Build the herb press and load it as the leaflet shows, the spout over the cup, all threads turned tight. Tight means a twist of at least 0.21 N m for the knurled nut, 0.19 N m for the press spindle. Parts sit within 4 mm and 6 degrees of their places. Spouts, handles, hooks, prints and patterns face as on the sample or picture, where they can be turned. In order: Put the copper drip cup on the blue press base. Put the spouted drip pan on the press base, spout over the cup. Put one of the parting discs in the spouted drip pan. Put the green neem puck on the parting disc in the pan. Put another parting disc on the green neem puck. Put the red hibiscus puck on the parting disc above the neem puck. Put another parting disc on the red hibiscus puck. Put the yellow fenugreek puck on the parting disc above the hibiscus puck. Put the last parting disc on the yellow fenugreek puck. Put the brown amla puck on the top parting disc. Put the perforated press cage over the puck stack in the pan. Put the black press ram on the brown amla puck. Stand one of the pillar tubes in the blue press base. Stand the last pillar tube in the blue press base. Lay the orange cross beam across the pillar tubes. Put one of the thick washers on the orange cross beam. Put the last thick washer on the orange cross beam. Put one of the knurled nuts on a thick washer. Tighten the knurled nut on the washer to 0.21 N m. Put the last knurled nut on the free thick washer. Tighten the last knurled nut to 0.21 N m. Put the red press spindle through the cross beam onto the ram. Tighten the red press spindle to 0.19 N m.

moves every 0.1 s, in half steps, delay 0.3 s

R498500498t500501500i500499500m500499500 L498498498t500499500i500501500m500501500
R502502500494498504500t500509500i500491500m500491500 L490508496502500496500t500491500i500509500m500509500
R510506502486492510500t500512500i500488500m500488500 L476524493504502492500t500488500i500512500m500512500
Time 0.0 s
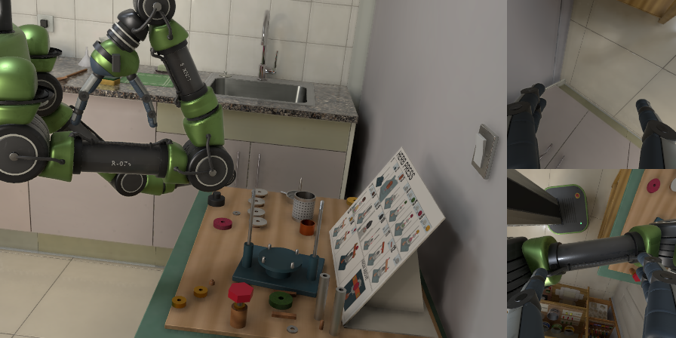C521 R437581517500600500596500527126t500425646i512574647m488574647e482605530 L496729702539588528413545480126t500575645i512426647m488426647e417663643

R522512506470484517500t500511500i500489500m500489500 L448546483508504488500t500489500i500511500m500511500
R532518513456478523500t500510499i500490499m500490499 L423562472508504486500t500489500i500511500m500511500
R540526517445472525500t500511500i500489500m500489500 L401568458508504486500t500489500i500511500m500511500
R542530521439468525500t500511500i500489500m500489500 L391560448504504490500t500489500i500511500m500511500
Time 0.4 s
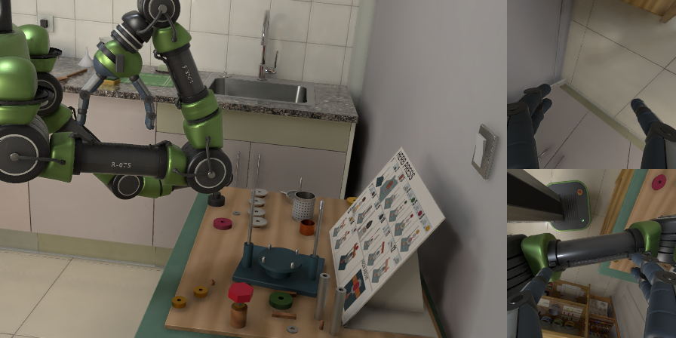C521 R438581517496600495596505529112t500435646i512564647m488564647e481607532 L494732702541586529414547482112t500565646i512436647m488436647e415665642

R542532523438466521500t500512500i500488500m500488500 L387550436t500489500i500511500m500511500
R542532523436464517500t500511500i500489500m500489500 L387540430498502500500t500489500i500511500m500511500
R541530525436462513500t500511500i500489500m500489500 L390534424494500504500t500489500i500511500m500511500
R541530525436462509500t500511500i500488500m500488500 L392528420490500508500t500497500i500503500m500503500
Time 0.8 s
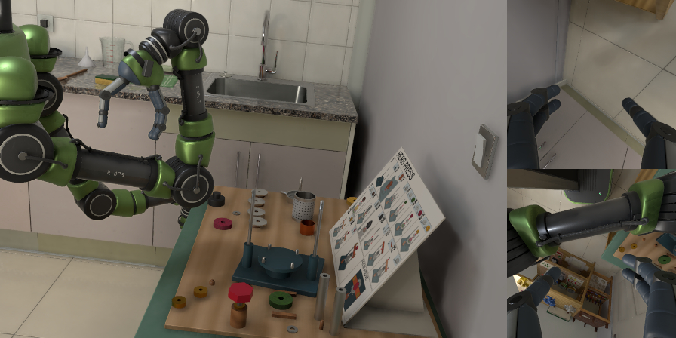C521 R446586520485589456586534539083t500449646i512549647m488549647e467628549 L475744693548582531417554486084t500551646i512450647m488450647e392681628

R539528525438460507500t500512500i500488500m500488500 L396526416486500510500t500484498i500512499m500512499
R539526525438458503500t500501500i500499500m500499500 L398524412484500514500t500497500i500502500m500502500
R541522525440456501500t500511498i500492499m500492499 L402524408484500516500t500484497i500513498m500513498
R543518525440456499500t500505500i500496500m500496500 L406522404484500516500t500504500i500499500m500499500
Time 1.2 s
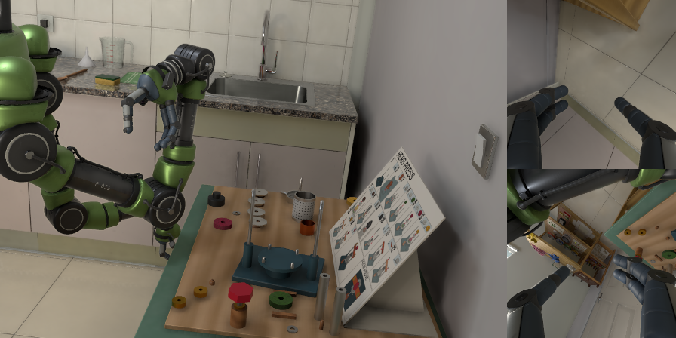C521 R454591524494564423574555540056t500463646i512536647m488536647e450647555 L456750679546585526415551483064t500541646i512459647m488459647e375687617

R543514525442456497500t500512497i500490498m500490498 L408524402482498516500
R543510527442454497500t500522493i500481495m500481495 L410526402482498518500
R545506529442452495500t500498500i500500501m500500501 L412528400484498518500
R547502531444450495500i500505502m500505502 L412532400484500518500
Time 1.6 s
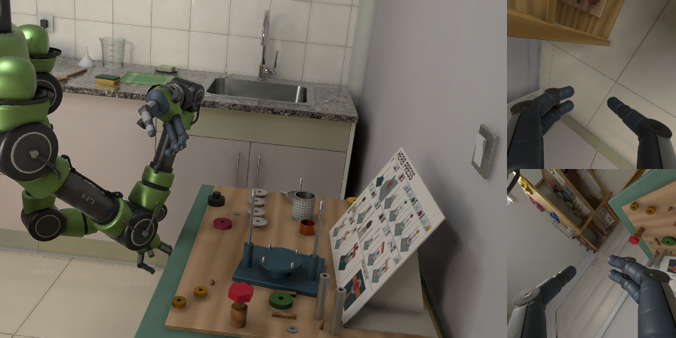C521 R462594528517532407564569535042t500471645i512530646m488530646e435662552 L439754662538591518411541478054t500536645i512465646m488465646e362688608

R547498535446448493500t500487504 L412536400486500516500
R547496539446448495500 L414542402488498514500
R547492543446446495500i500502500m500502500 L414548406492498512500
R547490547448446495500 L414554412496498508500
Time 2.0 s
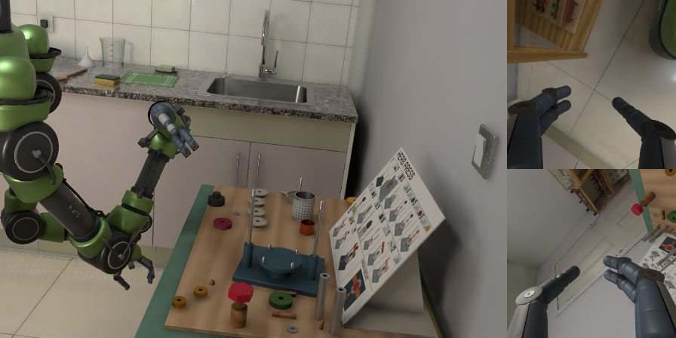C521 R471593534545498411557577528040t500471645i512528647m488528647e422673543 L424760644528596509408529474059t500539645i512463646m488463646e351687601

R545490553450444497500 L420554422500498504500
R543490559450444499500 L427550434500496500500
R537490565448444499500 L443542451502496498500
R533492571448444501500 L457532465
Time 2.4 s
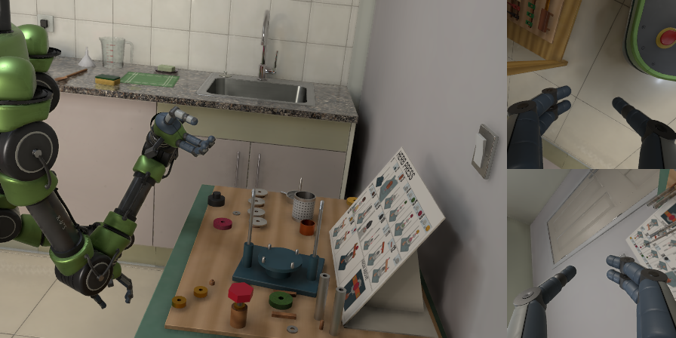C521 R480591543571472435552583520043t500469645i512530647m488530647e413681532 L409769628522597506407523472059t500539645i512463646m488463646e338683598

R528498575450444503500 L472520479502498498500
R524502579450444507500
R518510582450444509500
R512516586448444513500
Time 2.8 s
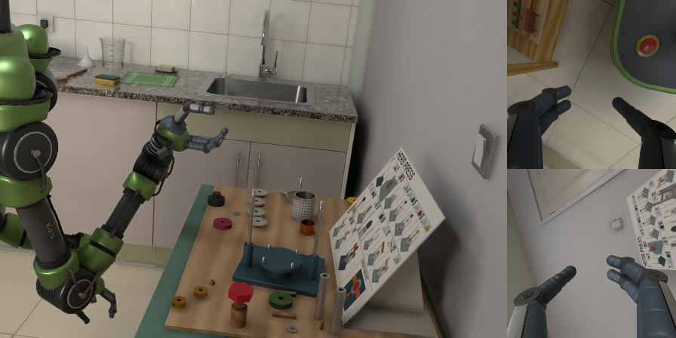C521 R487590557587458473546588510043t500469645i512530647m488530647e407685521 L400776621523597508408524471059t500539645i512463646m488463646e330681598

R508528588446446515500
R504536588446448517500
R500548588446452521500
R500560584445454525500
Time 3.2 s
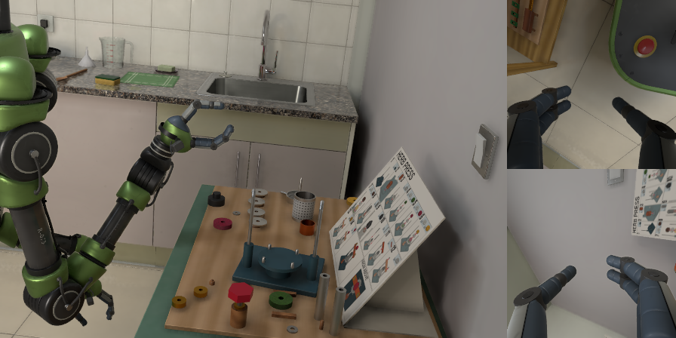C521 R490592573591462516539592496043t500469645i512530647m488530647e403686514 L400776621523597508408525470059t500539645i512463646m488463646e329680598

R494570582443456527500
R492578576443458529500
R491588570443462531500
R493596562441466535500
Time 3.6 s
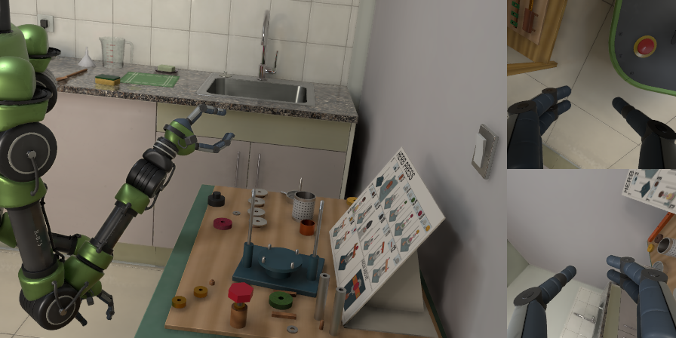C521 R490603589585485551531592475044t500469645i512530647m488530647e403687512 L400776621523597508408525470059t500539645i512463646m488463646e329680598

R491602554441468537500
R489604546441470541500
R487604540441472543500
R485600534441476543500
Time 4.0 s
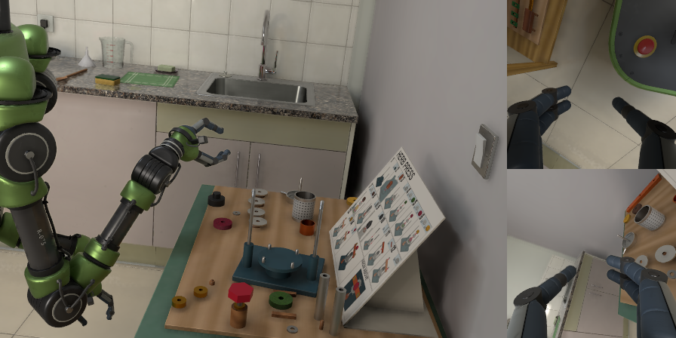C521 R488620601571522567522584450044t500469645i512530647m488530647e408686516 L400776621523597508408525470059t500539645i512463646m488463646e329680598

R481594528441478545500
R477586524441480545500
R474574519441482545500
R468562517441484545500
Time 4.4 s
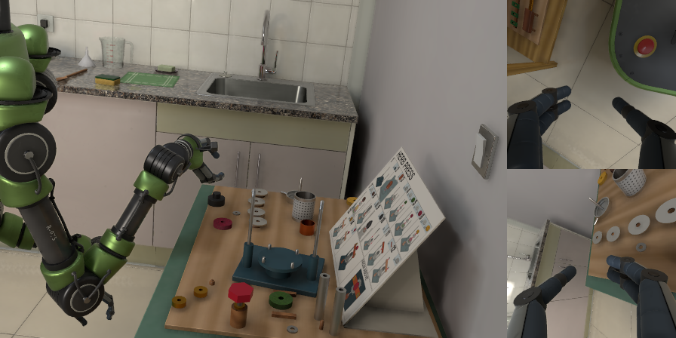C521 R485639608551560561512566426044t500469645i512530647m488530647e416682523 L400776621523597508408525470059t500539645i512463646m488463646e329680598

R462546515439486543500
R458530515439488543500
R456512515443490539500
R458498513449492533500
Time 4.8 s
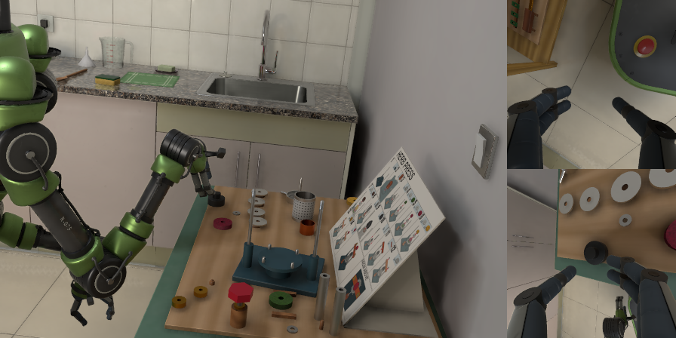C521 R480652611526589538507538408044t500469645i512530647m488530647e426675535 L400776621523597508408525470059t500539645i512463646m488463646e329680598

R462490509459492525500
R470488507470494517500
R480490504482496512500
hold
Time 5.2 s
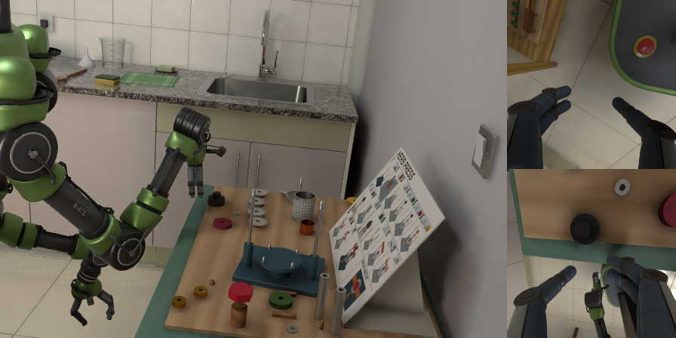C521 R472654613505600508507508401044t500469645i512530647m488530647e433665548 L400776621523597508408525470059t500539645i512463646m488463646e329680598

hold
hold
hold
hold
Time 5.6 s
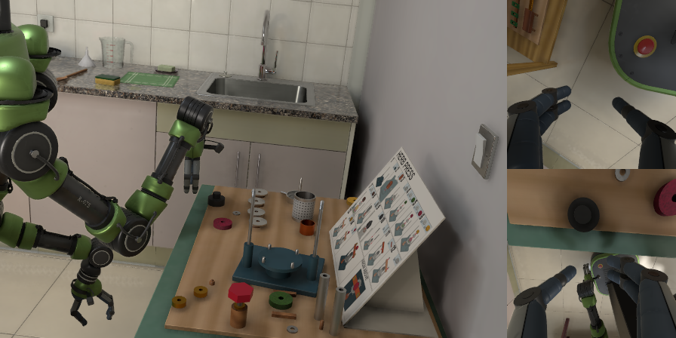C521 R469653613500600500509500400044t500469645i512530647m488530647e435662552 L400776621523597508408525470059t500539645i512463646m488463646e329680598

hold
R498498496
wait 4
R498492498 L498494498
R498484498e500484502 L498484498e500486500
R498472498e500472500 L498472498e500472500
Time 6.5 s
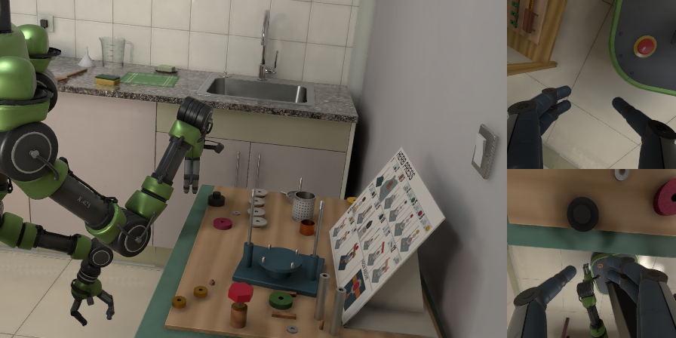C521 R469653613500600500509500400044t500469645i512530647m488530647e434662552 L400776621523597508408525470059t500539645i512463646m488463646e329680598

R498460498e498458500 L500460500e502458500
R498450498e500452500 L500452500e502452500
R500440498e502444504 L500442500e500448498
R500434498e504440506 L500434498e496446498
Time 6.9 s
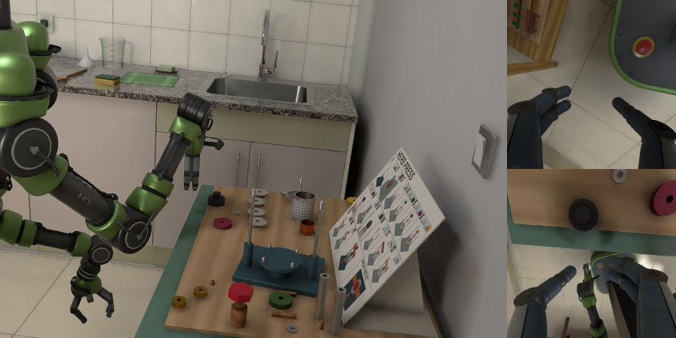C521 R469649613500600500509500400044t500469645i512530647m488530647e435658552 L400772621523597508408525470059t500539645i512463646m488463646e329676598

R498438498e502444504 L498438498e498446498
R498444498e500446502 L500444498e500448500
R498448498e500448500 L500448500e502448500
R500448498e500448500 L500448500e502448500
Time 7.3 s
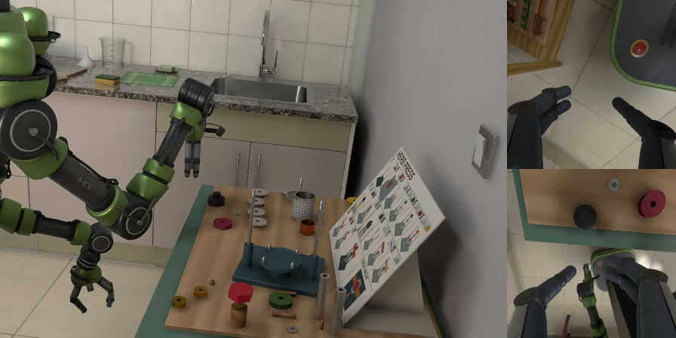C521 R469638613500600500509500400044t500469645i512530647m488530647e435648553 L400761621523597508408525470059t500539645i512463646m488463646e328667597

R500446498e500448500 L500446500e500448498
R498448498e500448500 L500448498e500450500
R498446498e500448502 L500448498e500450500
R498448498e500450500 L498450498e500450500
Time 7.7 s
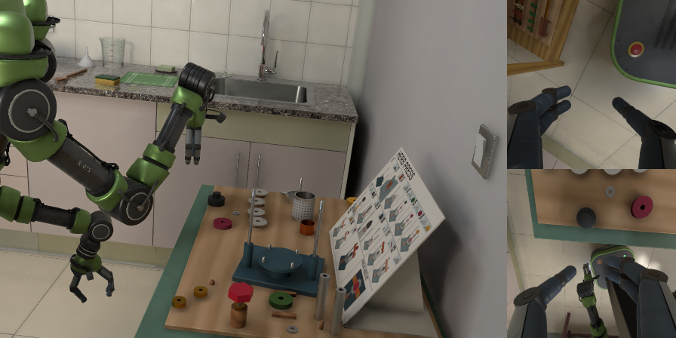C521 R469629613500600500509500400044t500469645i512530647m488530647e435639553 L400752621523597508408525470059t500539645i512463646m488463646e328658597

R498450498e500450500 L498450500e502450498
R498450498e500450500 L498450500e500450498
R498450498e498450500 L500450500e502450500
R498448498e500448500 L500450498e502450500
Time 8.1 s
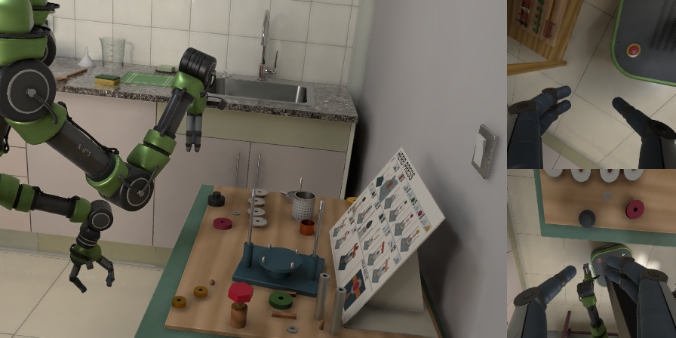C521 R469620613500600500509500400044t500469645i512530647m488530647e435630553 L400743621523597508408525470059t500539645i512463646m488463646e328649597

R498448498e500448500 L500448498e502448500
R498446498e500448500 L498446498e500448500
R498448498e500448500 L498448498e500448500
R498448498e500448500 L498448498e502448500
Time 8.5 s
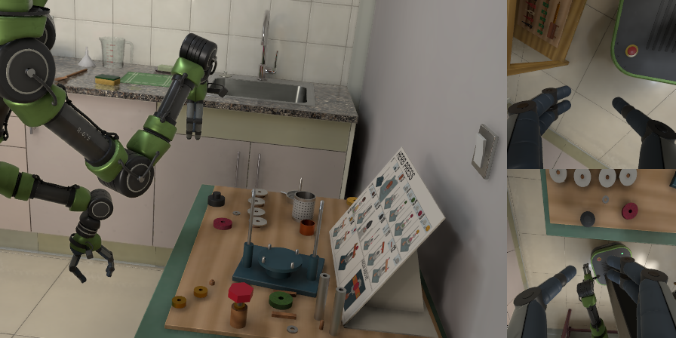C521 R469611613500600500509500400044t500469645i512530647m488530647e435621553 L400734621523597508408525470059t500539645i512463646m488463646e329640597

R498448498e500448500 L500448498e502448500
R500446496e500448500 L500446500e502448500
R500448496e500448500 L500448500e502448500
R500452496e498450498 L500452500e504450500
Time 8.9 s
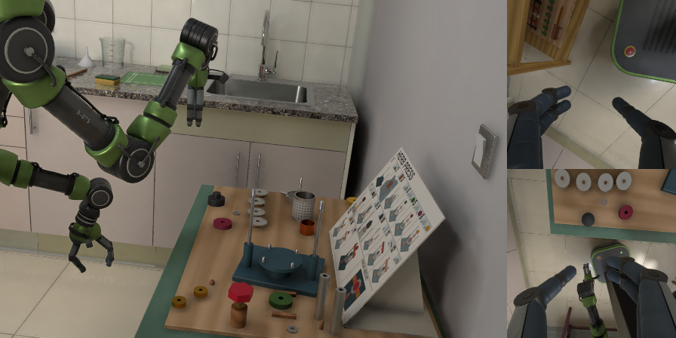C521 R469602613500600500509500400044t500469645i512530647m488530647e435612553 L400725621523597508408525470059t500539645i512463646m488463646e328631597

R498462498e496456496 L500462498e506454500
R498474498e496470496 L498474498e504466500
R498486498 L498486498
hold
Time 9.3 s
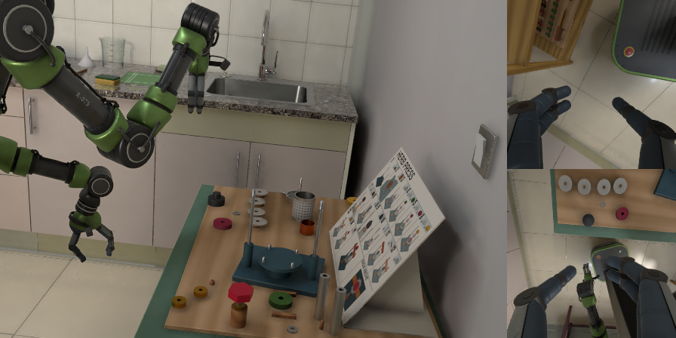C521 R469594613500600500509500400044t500469645i512530647m488530647e435603552 L400717621523597508408525470059t500539645i512463646m488463646e329622598

R498496498
hold
hold
hold
B501502500
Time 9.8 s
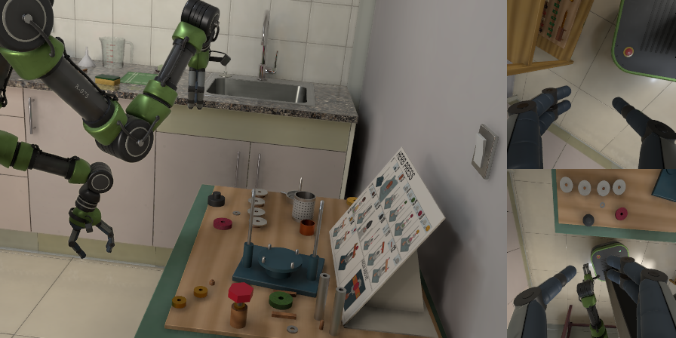C521 R469592613500600500509500400044t500469645i512530647m488530647e434601552 L400716621523597508408525470059t500539645i512463646m488463646e329620598

B505507500
B510515500
B516524500
B522533500
B527540500
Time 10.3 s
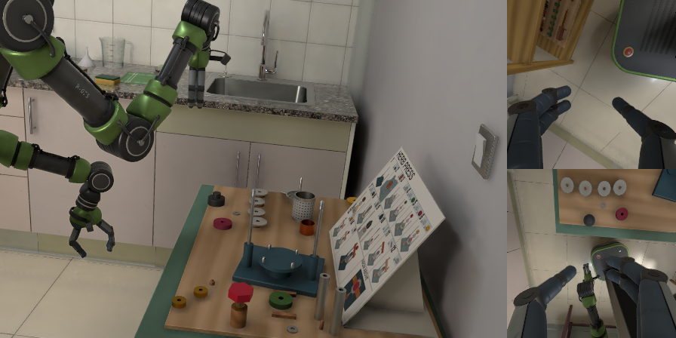C521 R470592615500600501509501400044t500469645i512530647m488530647e436601555 L401715623523597508408525470059t500539645i512463646m488463646e330620601

B531546500
B534551499
B536555499
B538558499
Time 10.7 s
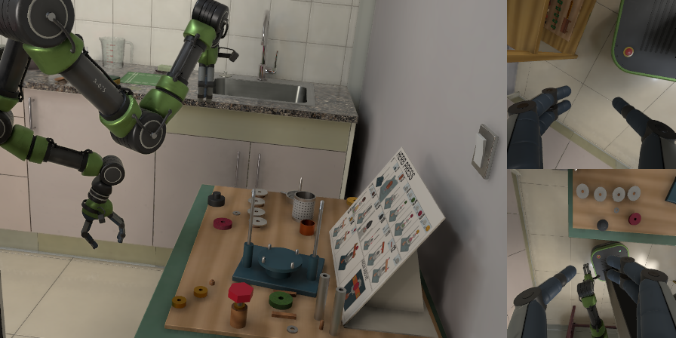C521 R477592634500600500509500400044t500469645i512530647m488530647e442601573 L407715642523597508408525470059t500539645i512463646m488463646e336620619

B539559500
B539559500
B537557500
B536554500
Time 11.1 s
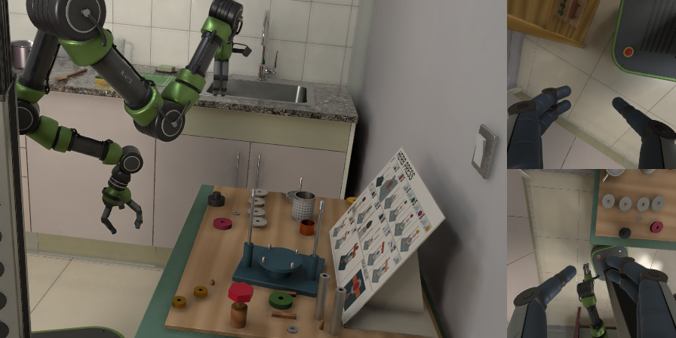C521 R486592661500600500509500400044t500469645i512530647m488530647e451601600 L416715669523597508408525470059t500539645i512463646m488463646e345620646

B533550500
B530544500
B525538499
B520530500
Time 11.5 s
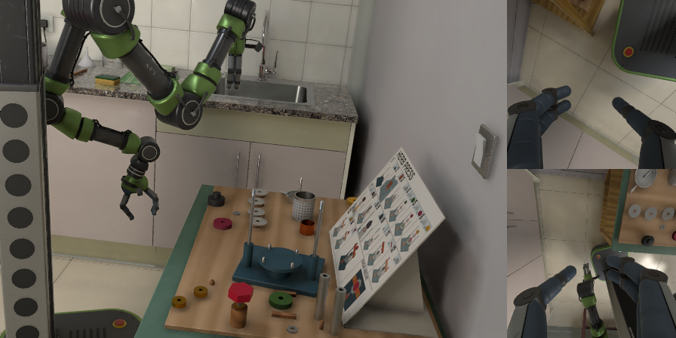C521 R494592688500600500509500400044t500469645i512530647m488530647e459601626 L425716695523597507408524470059t500539645i512463646m488463646e354620672

B515523500
B509514500
hold
hold
